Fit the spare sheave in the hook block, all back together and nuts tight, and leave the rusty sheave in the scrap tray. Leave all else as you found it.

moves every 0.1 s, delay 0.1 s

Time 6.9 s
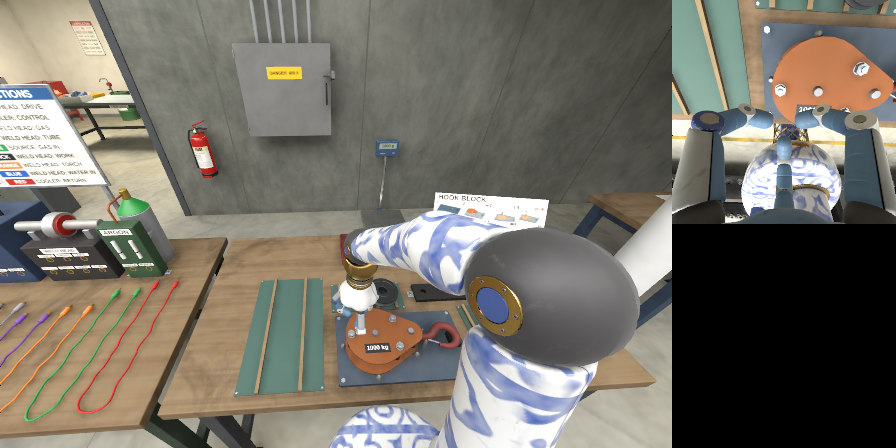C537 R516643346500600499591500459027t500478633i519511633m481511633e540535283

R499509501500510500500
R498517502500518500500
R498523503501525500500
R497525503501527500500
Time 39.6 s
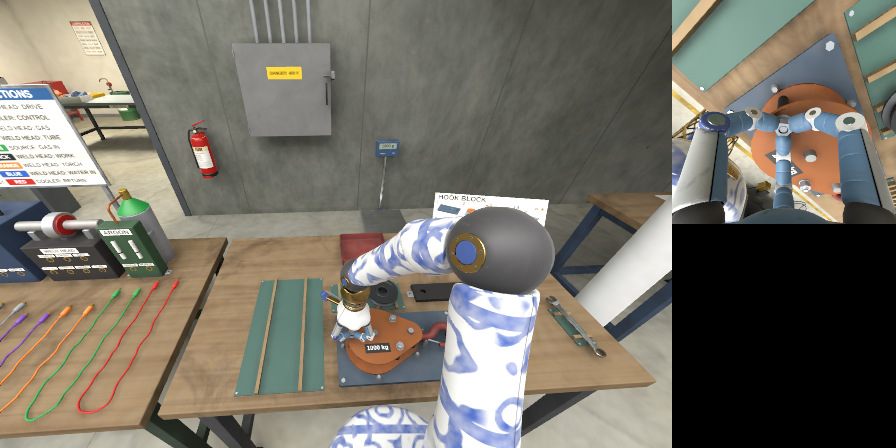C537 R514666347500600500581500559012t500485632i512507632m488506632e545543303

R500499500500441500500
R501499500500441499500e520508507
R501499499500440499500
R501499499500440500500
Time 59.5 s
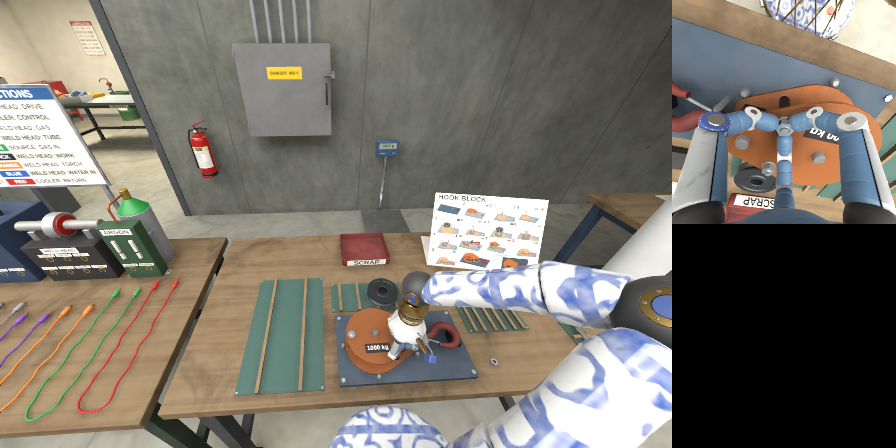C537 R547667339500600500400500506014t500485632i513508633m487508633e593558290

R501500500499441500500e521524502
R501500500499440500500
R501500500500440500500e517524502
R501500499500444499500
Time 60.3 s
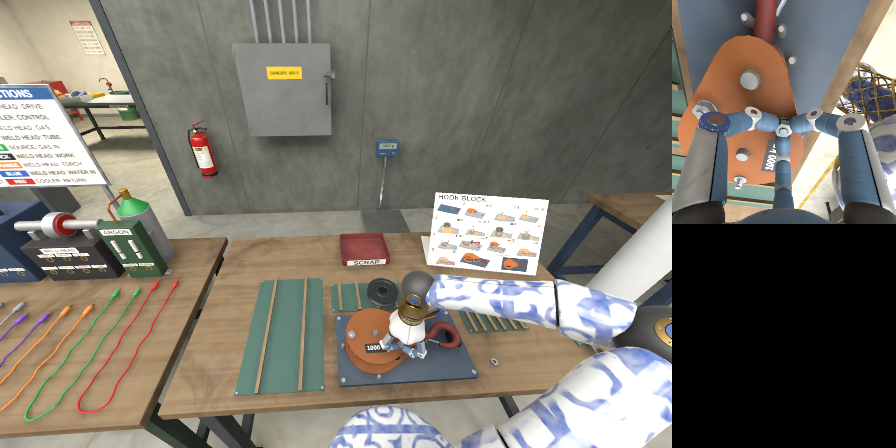C537 R547667338500600500479500402015t500485632i511509633m485507633e606573292

R500500500500500500500
hold
Ri493492493m511495493
hold
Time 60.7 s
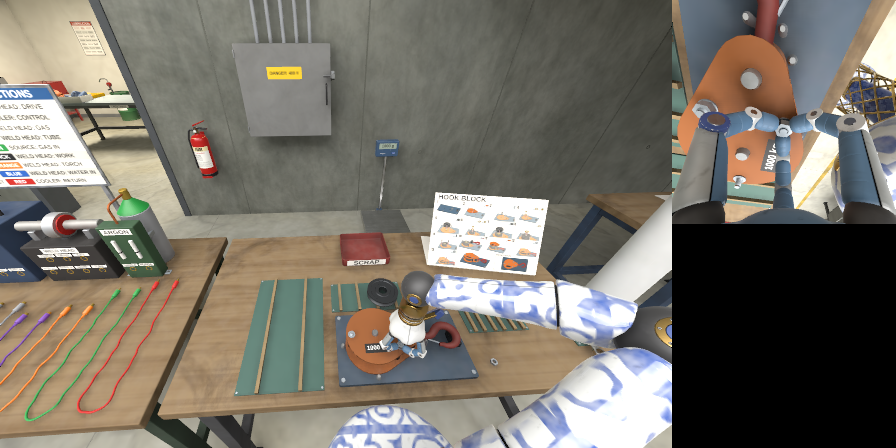C537 R547667339500600501480501402015t500485632i511509633m485507633e606573292

R500500500500500500500
hold
hold
hold
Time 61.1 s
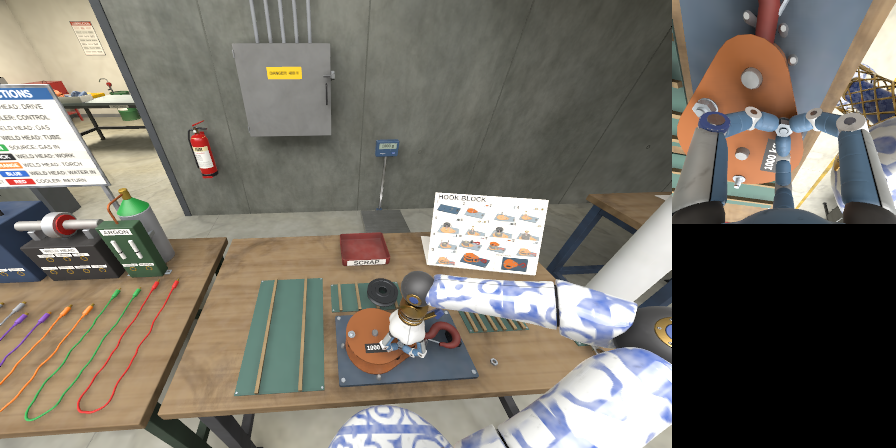C537 R547667339500600501481501402014t500485632i512509633m486507633e606573292

Ri493493494m510496494
R501500500500503500500t500503498i496496497m505498497
R501500500499507500500t500499500i499500500m500499500
R501500500499514500500i501501500m499500500
R500500500500523501500t500498500i502501500m499501500
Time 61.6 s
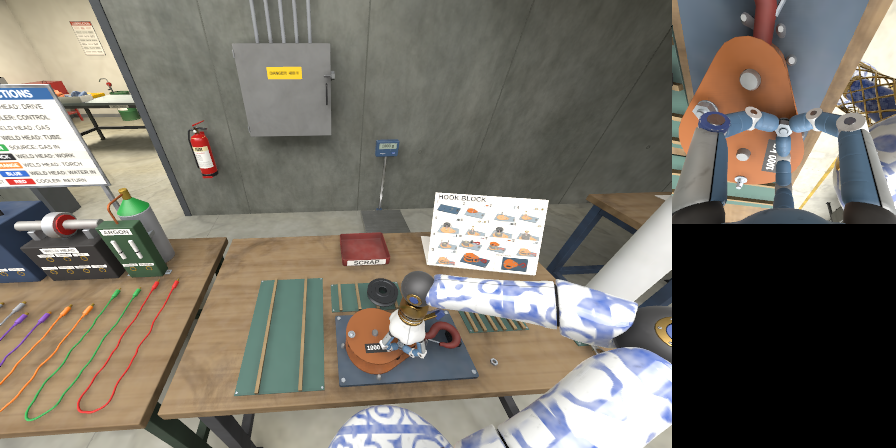C537 R547667339500600500476501403015t500485632i512508633m485507633e605572292

R500500500500539501500t500497500i503501500m498501500e492487498
R500500499500552500500t500496500i504502500m497501499
R500500500500559500500m497501499e483478498
R499500500500560501500m498501499
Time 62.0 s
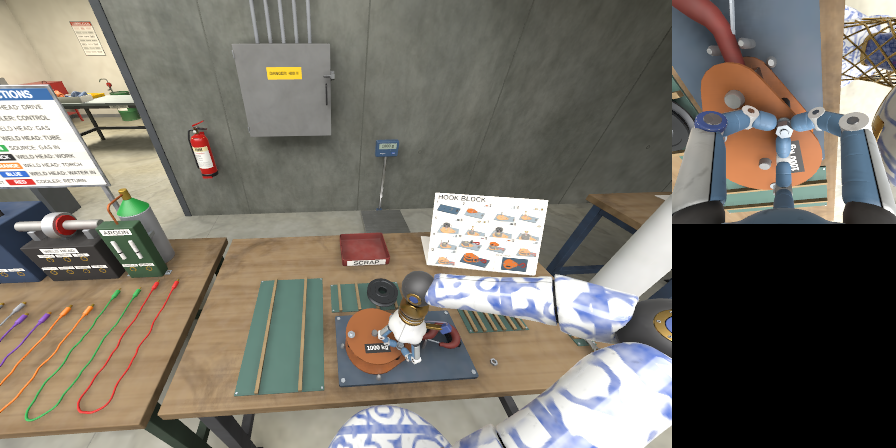C537 R547667338500600500430500429021t500481632i514510633m483509633e601566291

R499500500500560501500i502501500m499501500
R500500500500560500500i501500500m501501500e478478498
R500499500500560500500
R500499500500560501500t500500501i501499500
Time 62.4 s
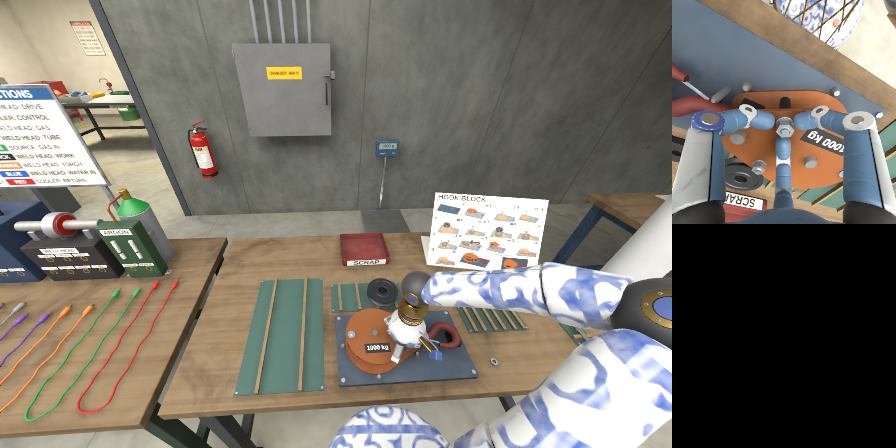C537 R547667338500600500401500510025t500480632i517511633m481510633e592557290

R499500500500559501500e475481499
R500500500500560501500
R500500500500560500500e474484500
R500500500500560500500
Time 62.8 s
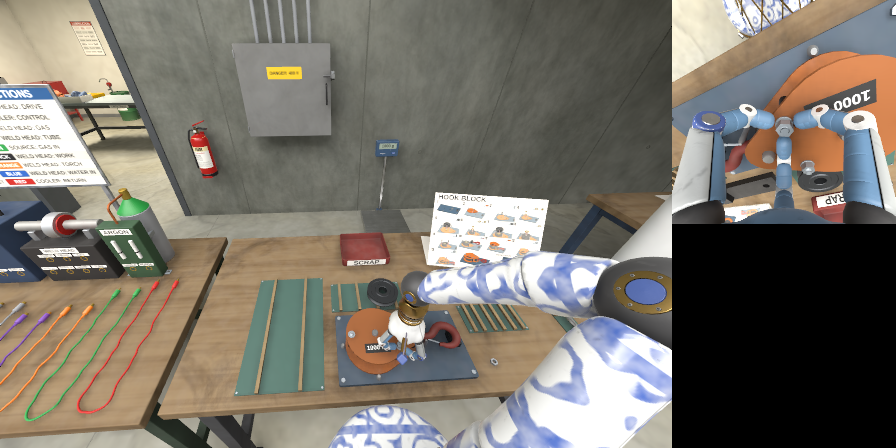C537 R547667338500600500446500584025t500480633i518510633m482510633e580548290

R500500500500560501500
R500499500500560501500e476489499
R500499500500560500500
R500500500500559500500
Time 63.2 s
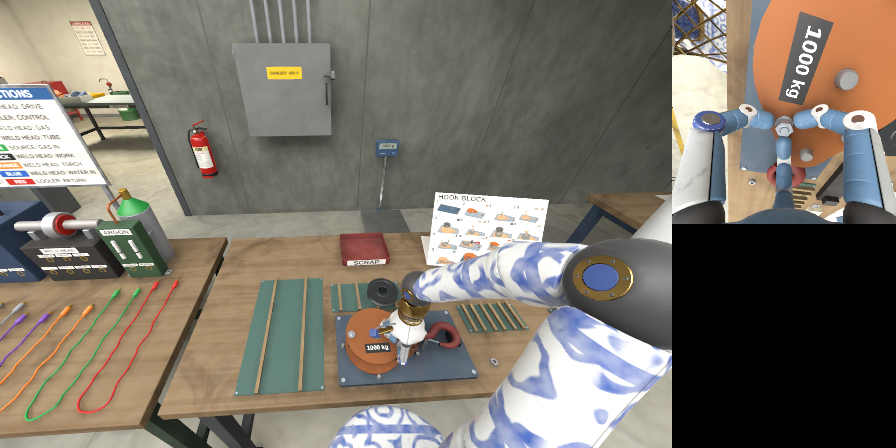C537 R547667338500600500532500595025t500480633i518510633m482510633e569542290

R500500500500559500500e482494500
R500500500500560501500
R500499500501560501500
R500499500500560500500
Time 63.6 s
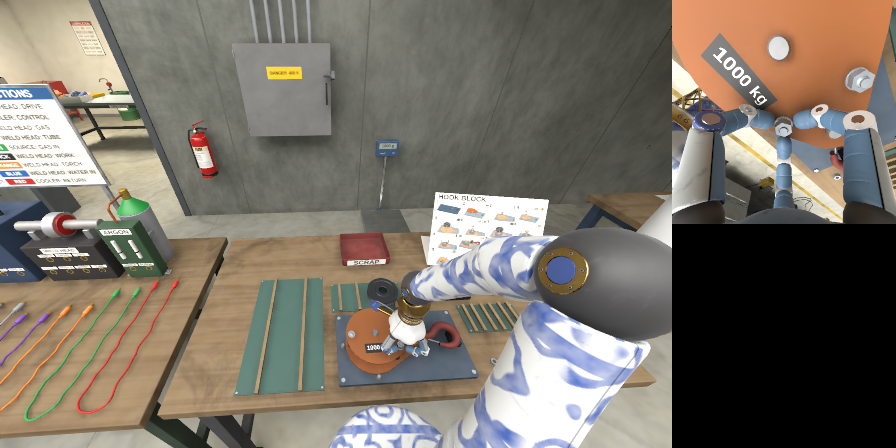C537 R547667338500600500594500535025t500480633i518510633m482511633e561540290

R499500500500559500500e488497502
R500500501500559500500
R500500500500560500500
R499500499500556500500
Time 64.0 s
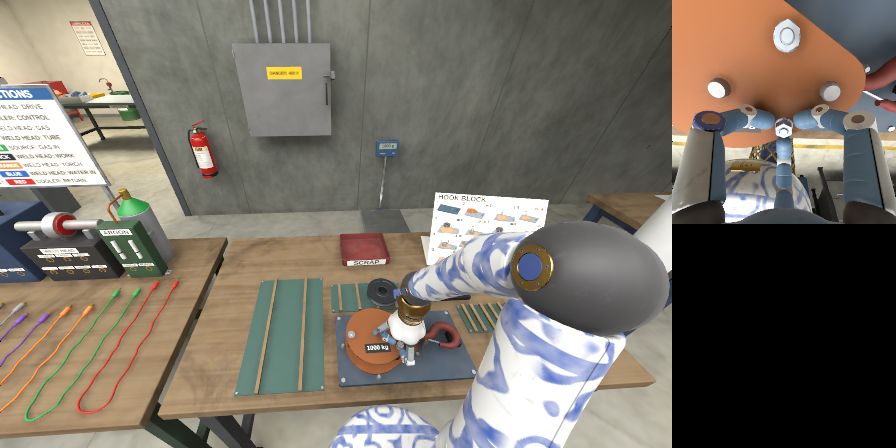C537 R547667339500600500585500448025t500480633i518510633m482511633e554538290

R500499500500536500500
hold
hold
hold
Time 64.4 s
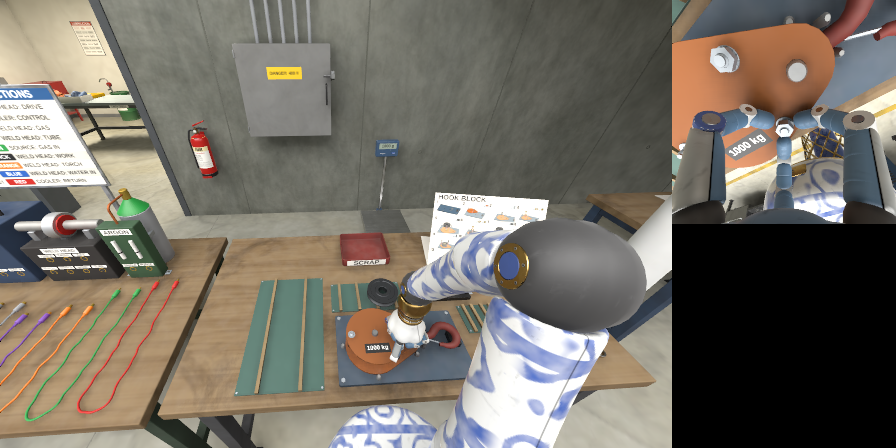C537 R547667339500600500546500411025t500480633i518510633m482511633e551538291

R500500500500499500500t500503500i497499500m502499500
R500500500500498500500t500505500i495497500m504497500
R500500500500496500500t500505500
R500500499500493500500t500504500i495497500m504497500
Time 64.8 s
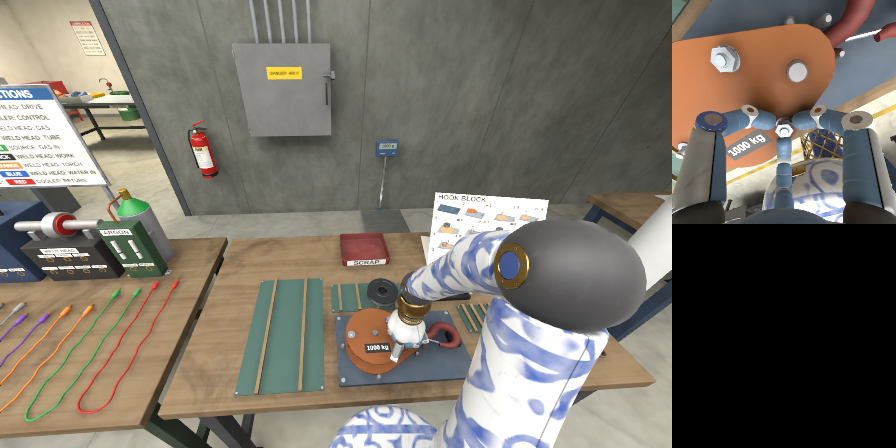C537 R547667339500600500548500412020t500482633i516509633m484510633e551538291

R500500499500486500500t500504500i495497500m504498500
R500500500500477500500t500500499i499499499m501500499
R500500500500462500500t500502497i496498496m504498497e510502499
R500500500500448500500t500504495i493495493m507497494
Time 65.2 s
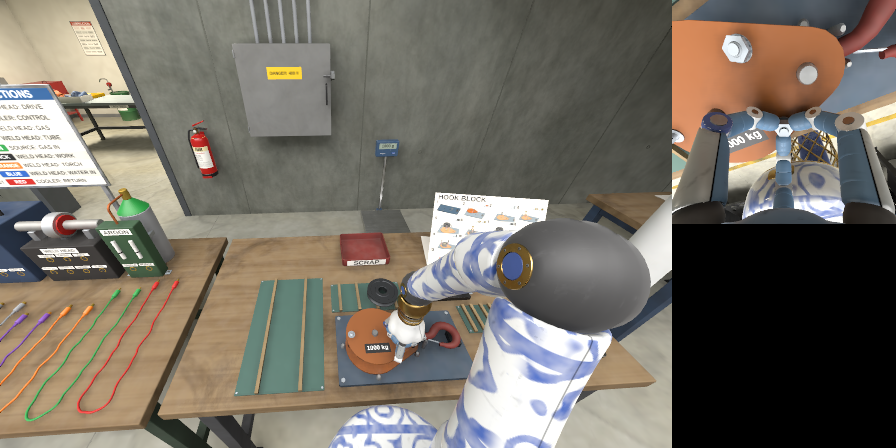C537 R547667338500600500565500424014t500485633i512507634m486507633e552538291

R500500500500442500500t500506496i491494493m509496494
R500499500500440499500e515503499
R500499500500441499500
R501499500500441500500
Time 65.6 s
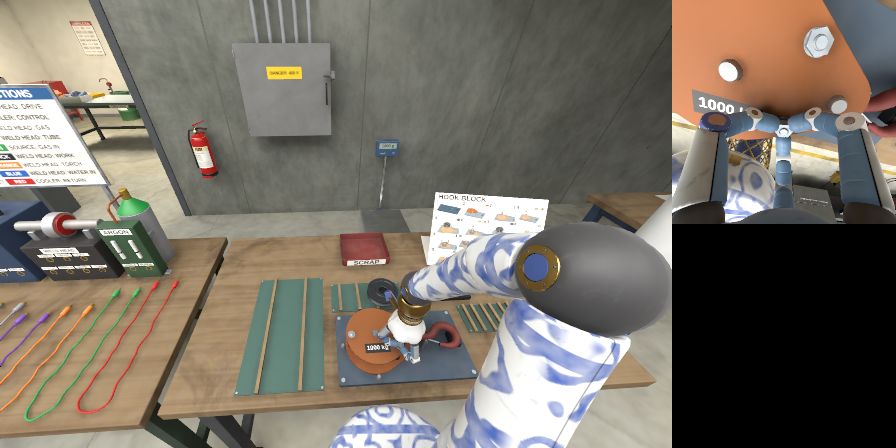C537 R547667338500600500600500496012t500486631i512507632m487507631e558539290

R501499500500440500500i493495495
R501499500500440500500e521506498
R501499500500440500500
R501499500500441500500
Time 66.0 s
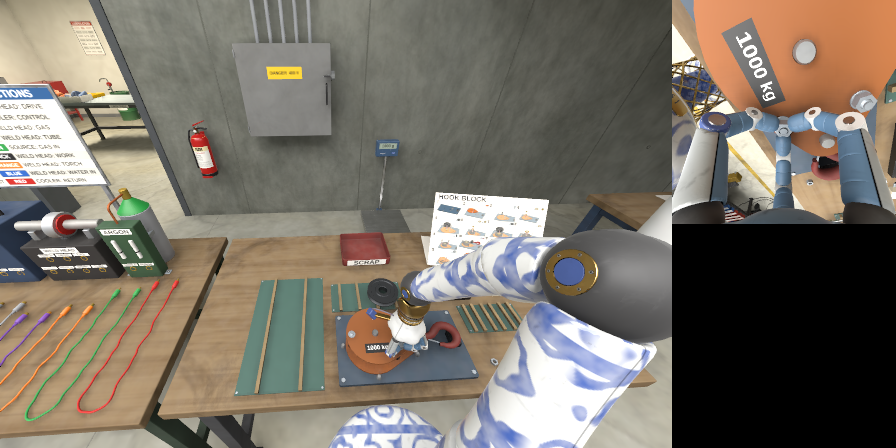C537 R547667338500600500566500575012t500486632i512507632m487507631e565541290

R501499500500441500500e525510500
R501499500500441499500
R501499500500441499500e528514500
R501499499499440500500
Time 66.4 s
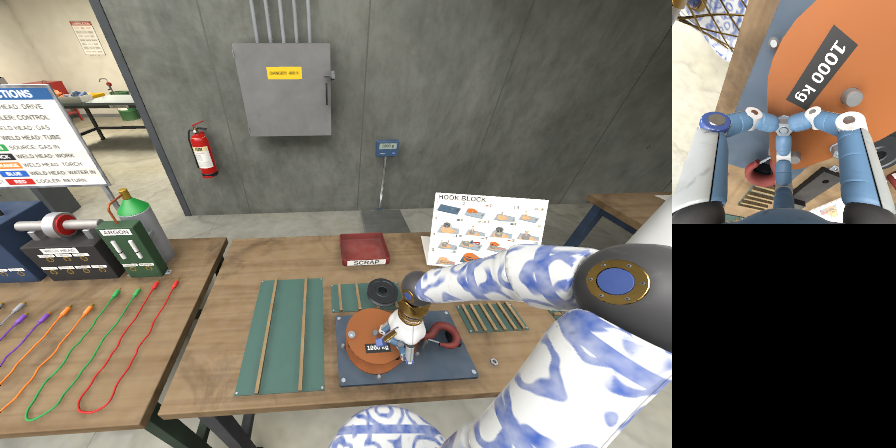C537 R547667338500600501483499599012t500486632i513506632m488507631e575545290

R501499500499440500500
R501499500500441499500i491494493m506496495e527519501
R501499500500441499500
R501499500500441500500
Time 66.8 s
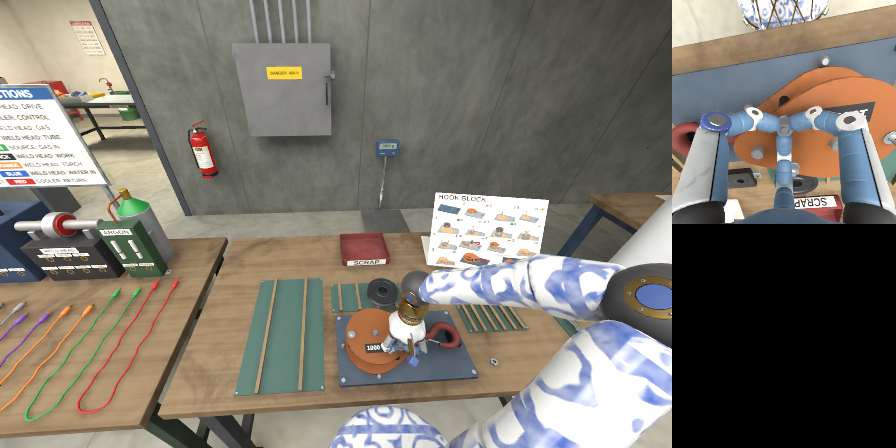C537 R547667338500600500413500549012t500486632i513507632m488507632e587553290

R501499500500441500500e525523501
R501499500500441500500
R501499500500440499500
R501499500500440499500e518523502
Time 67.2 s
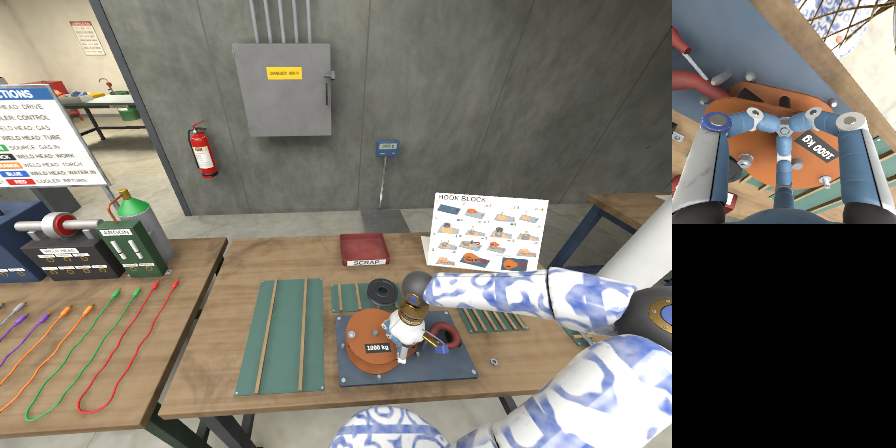C537 R547667339500600500407500463012t500487632i512507632m487507632e598562290

R501499500499440499500t500504498m508495495
R501499500499445500500
R501499500500465500500
R501499499500487500500t500504497
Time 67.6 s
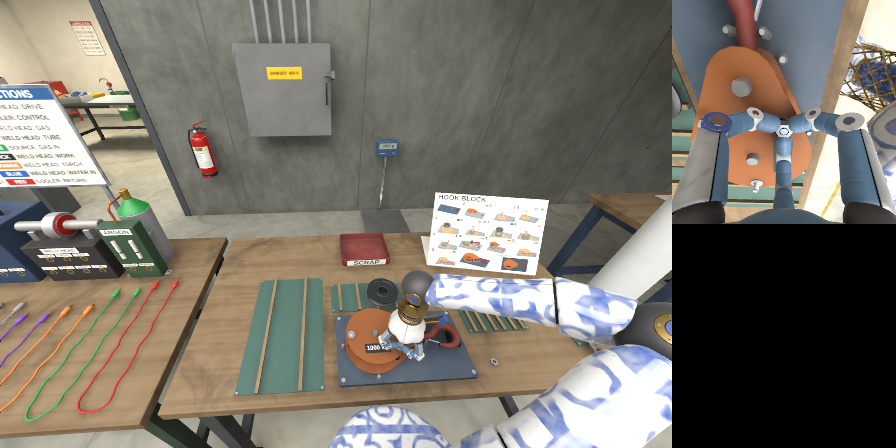C537 R547667339500600500468500405012t500487632i511507632m486507632e605571292

hold
hold
R500500500500500500500
Ri494494495m510496494
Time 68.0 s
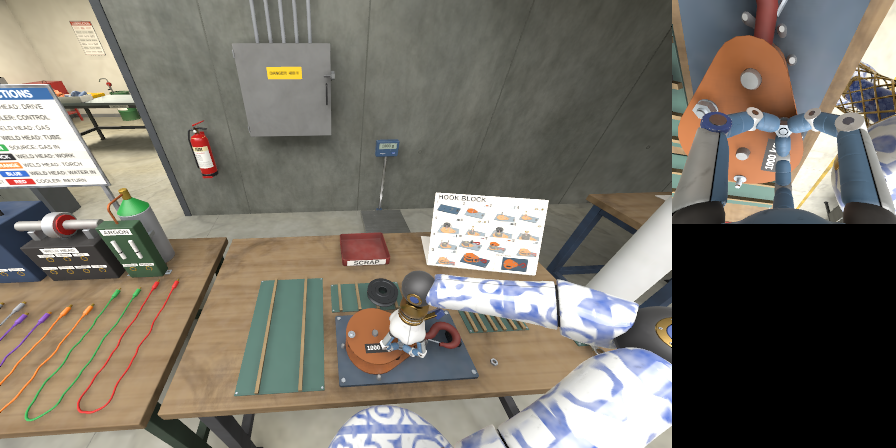C537 R547667338500600500479500402012t500486632i511507632m486507632e606573291

hold
hold
R501499500500503500500t500504498m508497495
R501499500499506500500t500502499i497498498m503498498
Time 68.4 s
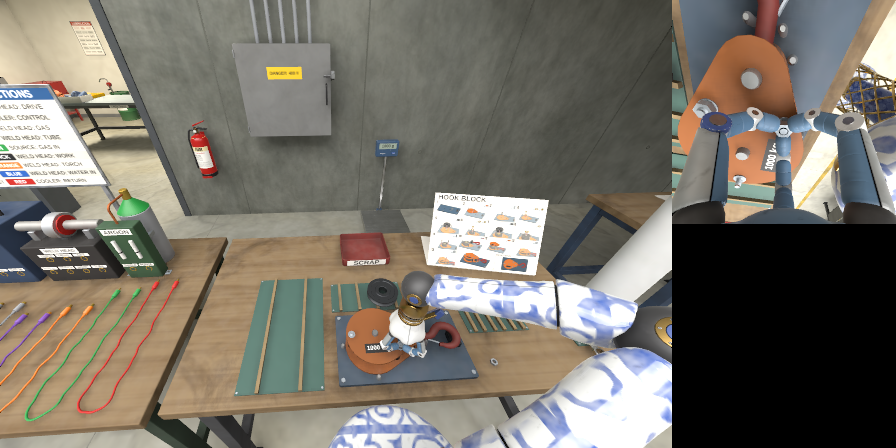C537 R547667339500600501480501402012t500486632i511507632m486507632e606573292

R501499500499513500500t500499500i500501500m500499500
R501499500500523500500i501501500m499500500
R500500499500539500500t500498500i502501500m499500500e491487498
R499501499500553501500t500497500m499500499
